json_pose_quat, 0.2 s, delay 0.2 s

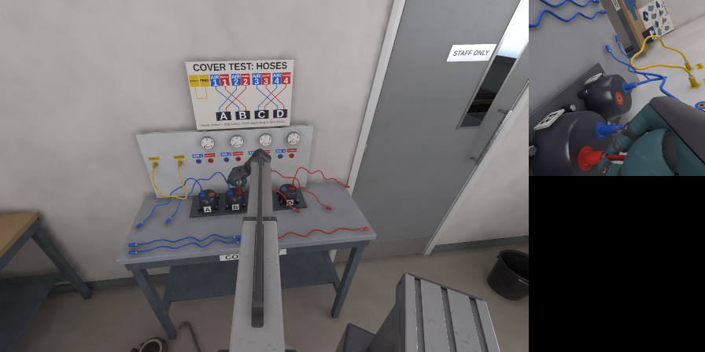R 519 -705 970, 21 -33 -92, 84 54 0, 11, tips 20 38 122, 20 54 121, 4 74 123, -12 74 119, -28 76 108. Base. Head -64 35. Camera -11 92 1696, 35 -74 -58, -90 -43 0
{"arm": {"position": [0.519, -0.705, 0.970], "rotation": [0.173, 0.470, 0.861, -0.095], "gripper": 0.011, "thumb": [0.020, 0.038, 0.122], "index": [0.020, 0.054, 0.121], "middle": [0.004, 0.074, 0.123], "ring": [-0.012, 0.074, 0.119], "little": [-0.028, 0.076, 0.108]}, "base": [0.000, 0.000, 0.000], "head": [-1.123, 0.615]}

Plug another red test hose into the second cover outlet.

{"arm": {"position": [0.519, -0.707, 0.960], "rotation": [0.172, 0.469, 0.861, -0.096], "gripper": 0.000, "thumb": [0.031, 0.050, 0.118], "index": [0.021, 0.043, 0.116]}}
